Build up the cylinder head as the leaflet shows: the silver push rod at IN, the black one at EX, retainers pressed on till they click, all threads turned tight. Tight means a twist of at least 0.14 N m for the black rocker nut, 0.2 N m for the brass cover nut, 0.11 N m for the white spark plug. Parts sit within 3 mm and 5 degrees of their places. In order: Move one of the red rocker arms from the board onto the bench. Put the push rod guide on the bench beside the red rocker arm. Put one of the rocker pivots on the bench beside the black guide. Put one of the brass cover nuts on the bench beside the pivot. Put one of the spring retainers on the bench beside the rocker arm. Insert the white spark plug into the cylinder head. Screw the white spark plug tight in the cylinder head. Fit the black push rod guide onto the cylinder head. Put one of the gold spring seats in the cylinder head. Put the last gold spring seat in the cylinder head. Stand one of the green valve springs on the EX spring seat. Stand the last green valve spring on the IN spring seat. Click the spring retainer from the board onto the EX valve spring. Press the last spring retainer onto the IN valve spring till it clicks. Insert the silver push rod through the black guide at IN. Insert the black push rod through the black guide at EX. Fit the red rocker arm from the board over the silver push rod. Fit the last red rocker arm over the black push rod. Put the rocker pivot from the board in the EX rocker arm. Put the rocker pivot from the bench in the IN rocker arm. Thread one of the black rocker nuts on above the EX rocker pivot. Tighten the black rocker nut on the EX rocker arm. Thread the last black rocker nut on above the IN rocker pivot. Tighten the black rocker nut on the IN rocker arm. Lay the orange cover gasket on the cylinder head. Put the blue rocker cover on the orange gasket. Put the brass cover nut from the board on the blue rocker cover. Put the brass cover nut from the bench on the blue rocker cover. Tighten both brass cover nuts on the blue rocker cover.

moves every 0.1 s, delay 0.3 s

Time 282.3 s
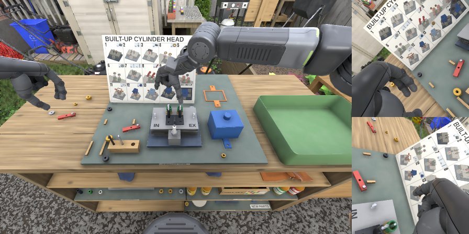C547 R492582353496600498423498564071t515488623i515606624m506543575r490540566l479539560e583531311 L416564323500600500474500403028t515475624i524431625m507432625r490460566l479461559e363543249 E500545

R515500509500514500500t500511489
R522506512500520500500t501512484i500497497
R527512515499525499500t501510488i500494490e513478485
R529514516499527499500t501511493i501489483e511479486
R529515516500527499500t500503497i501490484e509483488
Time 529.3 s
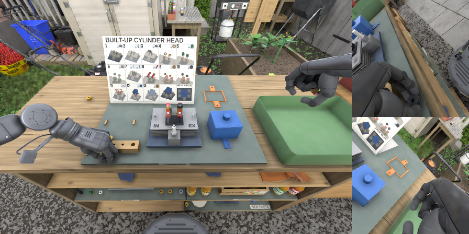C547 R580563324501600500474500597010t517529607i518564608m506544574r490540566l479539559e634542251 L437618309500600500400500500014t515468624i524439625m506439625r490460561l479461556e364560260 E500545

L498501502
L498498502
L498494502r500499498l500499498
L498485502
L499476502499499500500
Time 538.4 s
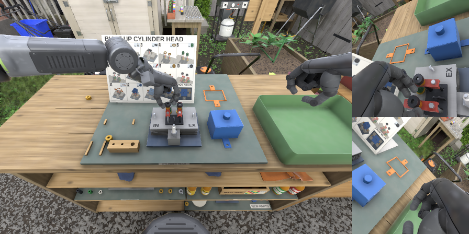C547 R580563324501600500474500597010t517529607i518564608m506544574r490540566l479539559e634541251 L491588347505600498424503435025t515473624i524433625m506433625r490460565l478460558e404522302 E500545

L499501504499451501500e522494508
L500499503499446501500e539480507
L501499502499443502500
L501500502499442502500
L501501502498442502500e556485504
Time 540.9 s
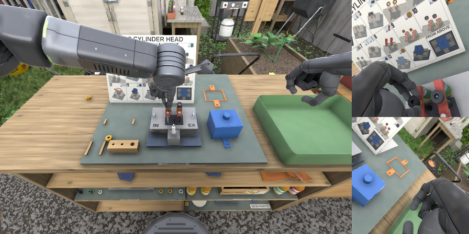C547 R580563324501600500474500596010t517529607i518564608m506544574r490540566l479539559e634541251 L491587347500600500510500400013t516469624i524441625m506441625r491460560l479461554e416522308 E500545

L499501503499543499500
L499501503499541499500t499485495r499499499l500499499
L499501503499539499500e487509495
L499501504499538500500
L499501504500540500500r500499499
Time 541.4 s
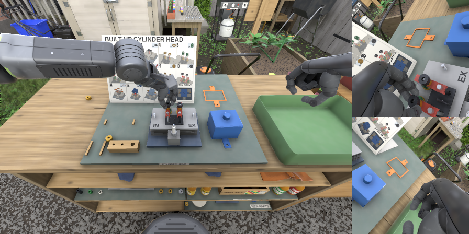C547 R580563324501600500474500597010t517529607i518564608m506544574r490540566l479539559e634541251 L492588347500600500429500429013t516469624i524441626m506440625r490459557l479460552e402532305 E500545

L499501504500542500500
L499501504500546500500e512513509
L499501504500551500500e523509513
L500501505500555500500e532505514
L500501506500557500500e541502515
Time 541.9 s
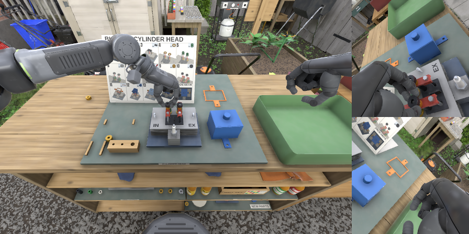C547 R580563323501600500474500597010t517529607i518564608m506544574r490540566l479539559e634541251 L492588346500600500400500495013t515469624i524441626m506440625r490458556l478459551e406545310 E500545

L500501506501555500500e542497512
L501501507501551500500e541493508
L501501507501539501500e531491505
L501501507500521501500e510491500
hold
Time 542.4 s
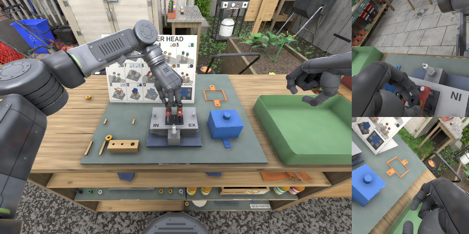C548 R580562323501600500474500597010t517529607i518564608m506544574r490540566l479539559e634541251 L491587346501600500440501580013t515469624i524441626m506440625r490458556l478459551e431549319 E500545

hold
Lt498485495i498510496r500499499
L501501507501499501500t499492498i499506498m500504499r500499500
L501501507501497501500t500499500i500501500m500501500r500501500
L501501506501491501500t500501500i500499500m500499500r500501500
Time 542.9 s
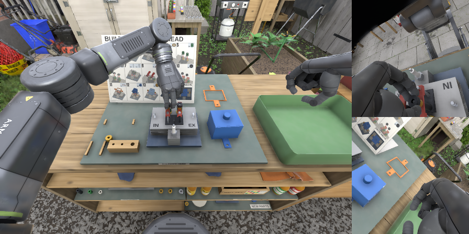C548 R580562323501600500474500596010t517529607i518564608m506544574r490540566l479539559e634541251 L491587346502600499464502593013t516469624i524441626m506441625r490458556l478459551e438548319 E500545

L501502506501479502500t500501500i499499500m500499500
L500502505500466502500t500502500i499498500m500498500
L499502504500454501500t500502500i499498500m500497500e436492485
L498501503500446500500t500504499i500497499m500496499e431487480
L498500502500442500500t500502499
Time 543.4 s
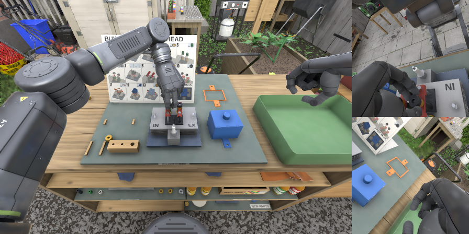C548 R580563323501600500474500596010t517529607i518564608m506544574r490540566l479539559e634541251 L492587347500600500445500584017t516471624i524438626m506439625r490458556l478459551e429549318 E500545

L499502502500444499500t500499500m500498500e443478473
L500502502500450499500t500499500e457467474
L500502503500454499500e472457476
L500501503500457500500i500497500m500499500r500500503l500501502
L500499503500460500500t500500501i500498500r500501504l500502505
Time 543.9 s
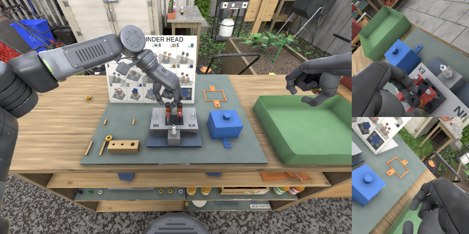C547 R580563323501600500474500596010t517529607i518564608m506544574r490540566l479539559e634542251 L492588347499600500400499502023t516473624i524435625m506435624r490458556l478459551e405543309 E500545

L500501503500461499500r500501507l500501504
L499501504500462499500
L499500503500462500500t499500500m501499501r500500504l501500502e509469491
L499500503500461501500
L500500503500456500500r500500502l500500502
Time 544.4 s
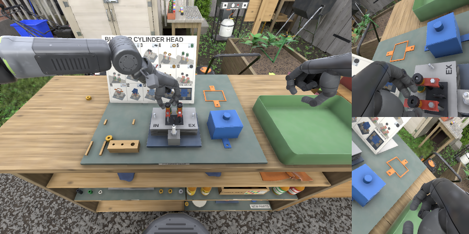C547 R580563324501600500474500597010t517529607i518564608m506544574r490540566l479539559e634541251 L492588347500600500425500434025t516473624i524433625m506434625r490459562l478460555e404525304 E500545

L500500503500450500500l500500502
L500501503500445500500e546473503
L500500503500443500500
L500501502499442500500l500500501e554482502
L500501502499442501500
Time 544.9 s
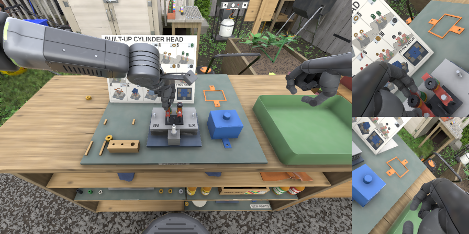C547 R580563324501600500474500597010t517529607i518564608m506544574r490540566l479539559e634541251 L491588347500600500496500400025t515473624i524433625m507433626r490459565l478460558e420517307 E500545

L500501502499443501500
L501502501499444500500t500498500i500501500m500502500e541499500
L501502501499447500500t500495500i500505500m500506500
L502501502499452500500e521515506
L501502502499469500500t501500500i499505500m500506500
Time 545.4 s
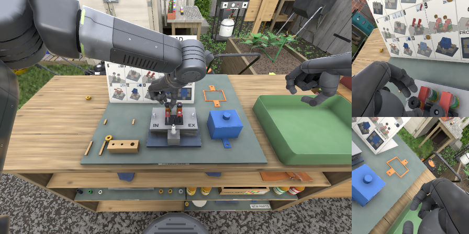C547 R579563324501600500474500597010t517529607i518564608m506544574r490540566l479539559e634541251 L491588347500600501584500445025t515473624i524433625m507433626r490459566l478460559e444518311 E500545

L500502503499487500500i499505500m500501500e499502501
Li500505500
L501502502500501500500i500505500
L501502502500513499500t500494499i500502499m499505498e491480493
L501502502500528499500t500489497i499504498m499507497r500500497l501500498e487469488
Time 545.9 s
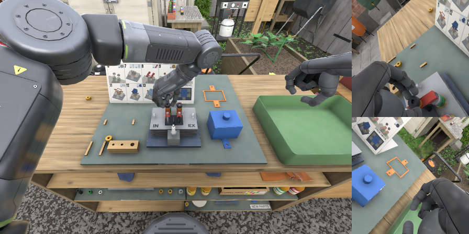C547 R579563324501600500474500596010t517529607i518564608m506544574r490540566l479539559e634541251 L491588347500600500600500501018t515472625i524439625m507438626r490459566l478460559e451526314 E500545

L501502502499542499500t500491498
L500502502499551500500t500491498i499505498r500500497l501500497
L500501502500555499500t500490497i499506498m500506498r500500497
L500501502500556499500t500488497i498507498m500507498l500500498
L500501502500556499500t500486495m500507497r500500497l500500498
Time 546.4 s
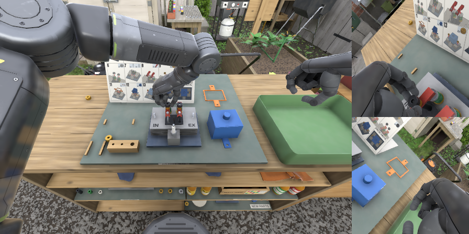C548 R580562323501600500474500596010t517529607i518564608m506544574r490540566l479539559e634541251 L491588347500600500590500456014t516469624i524440625m506440625r490459563l479460557e442519312 E500545

L500501502500557499500t500484495i498508497m500508497l500499498e447495485
L500502502500556499500t499484495r500499497l500499498
L500501502500556499500l500499498
L500501502499552499500r500499498l500499498e457508484
L500501502499545499500
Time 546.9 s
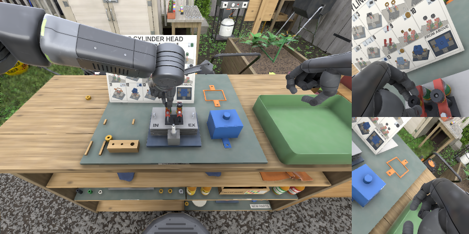C547 R580562323501600500474500596010t517529607i518564608m506544574r490540566l479539559e634541251 L491588347500600500508500400013t517469624i523440625m506441625r490460559l479460554e416520308 E500545

L500501503499542499500r499499499l500499498
L499501503500539499500
L499501503500539500500t498490497i500505498m500506497r499499499e485511495
L499501503500539500500r500499499
L499501504500540500500t499489497
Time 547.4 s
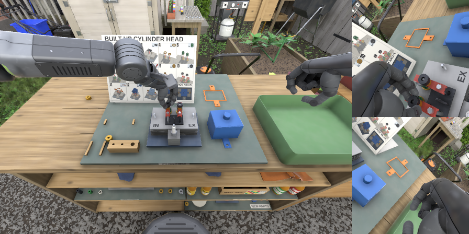C548 R580563323501600500474500597010t517529607i518564608m506544574r490540566l479539559e634541251 L492588347500600500429500429013t516469624i523441625m506440626r490458557l478458551e402531305 E500545

L499501504500543500500t499489497i499504499e503518506
L499501504500547500500e512513509
L499501504500551500500t500487496i499505498e521511512
L499502504500556500500t500486496i499507498m500507497e532509515
L500502505500557500500t500484495m500508497e540501514
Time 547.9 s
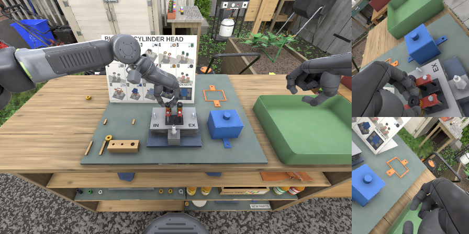C547 R580563324501600500474500597010t517529607i518564608m506544574r490540566l479539559e634541251 L492588347500600500400500496014t515470624i524441625m506440625r490457556l478458550e406544310 E500545

L500501506501556500500i498507498e544495512
L501501507501551501500e543493508
L501501507501540501500m499508496e531491504
L501502507501520501500
hold
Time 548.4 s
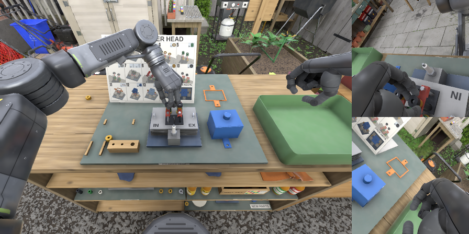C548 R580562323501600500474500597010t517529607i518564608m506544574r490540566l479539559e634541251 L492588346501600500434501575013t516469624i524441625m507440625r490457556l478458550e426549318 E500545

hold
hold
L501501507500498501500t499491498i499505499m500504499
L501501507500495501500t500499500i500501500m500501500
L501502506501484501500t500501500i500499500m500499500
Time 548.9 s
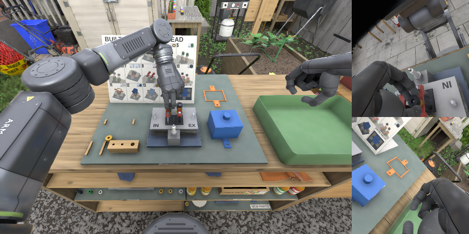C547 R580563323501600500474500596010t517529607i518564608m506544574r490540566l479539559e634541251 L492588347501600500466501594013t516469624i524440625m506441625r490457556l478458550e438549319 E500545

L500502505501471501500t500501500i500499500m500499500
L499502504500457501500t500502499i500498499m500498499e438491488
L498501504500448501500t500502500i500498500m500497500e433487483
L498501503500443501500t500503500i499497500m500497500e433483477
L499501502500443500500t500501500
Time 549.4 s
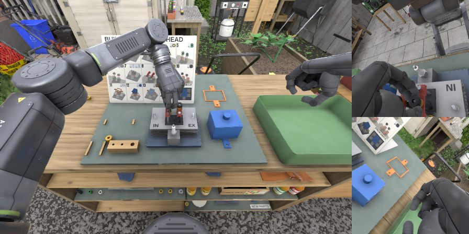C547 R580563324501600500474500597010t517529607i518564608m506544574r490540566l479539559e634541251 L492588347501600500445500584017t516471624i524438626m506439626r490457556l478458550e431549319 E500545

L500502503500447499500i500499500m500498500e451470473
L500503503500452499500t500499500m500498500
L500502504500456500500e479455477
L501499503500459499500i500498500m500497500r500501502l500501501e489449478
L500500503500462499500t499500500r500502506l501502505
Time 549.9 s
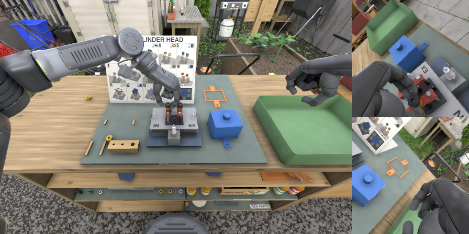C547 R580562323501600500474500596010t517529607i518564608m506544574r490540566l479539559e634541251 L492588347499600500400499502022t516473624i523435626m506437625r490457556l478458550e406543310 E500545

L500501503500463500500r500501505l500502504
L499500503500463500500r500501503l501502506e510461487
L499500503500462500500r500500502e508481495
L499500503500459500500r500500502l501500504e510496503
L500500504500452500500r500500502l500500502
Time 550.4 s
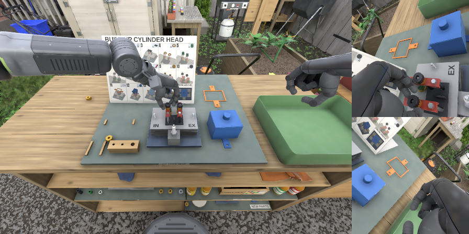C547 R580563324501600500474500597010t517529607i518564608m506544574r490540566l479539559e634541251 L492588347500600500429500429025t516473624i524433626m507433625r490459561l478460555e406522303 E500545

L500500503500446500500r500500502
L501500503500442500500r500500502
L501500502500442501500e553480505
L500501502499441501500r500501501
L500501502499441501500r500501501e552488501
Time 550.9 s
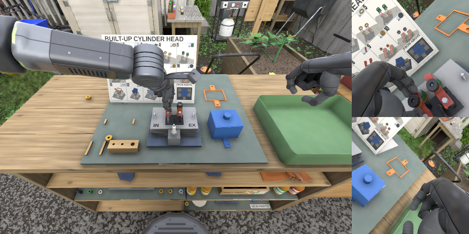C548 R580562323501600500474500597010t517529607i518564608m506544574r490540566l479539559e634541251 L491588347500600500506500400025t515473624i524433626m507433625r490459564l478461559e421520309 E500545

L500502502499442500500e548490498
L501501502499445500500t500497500i500506499m500504500
L502501501499449500500t500496500m500505500e527509503
L501501502499459501500i500506500m500505500e514517506
L500502503499478500500t500497500i500504500m500505500
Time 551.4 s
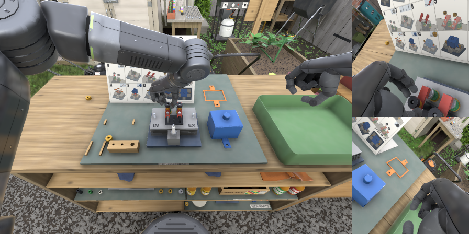C547 R579563324501600500474500597010t517529607i518564608m506544574r490540566l479539559e634541251 L491588347500600500585500448025t515473624i524433626m507433625r490460566l478461559e442519312 E500545

L500502503500493500500t500501500i500499500m500505500
Lt500498500i500501500m500501500
L501502502500506500500t501490498i499504499m499503498r500499499l501500499
L501502503499520499500t502486496i499507498m499504497r500500497l501500497e490474491
L500502503499535499500t501488497
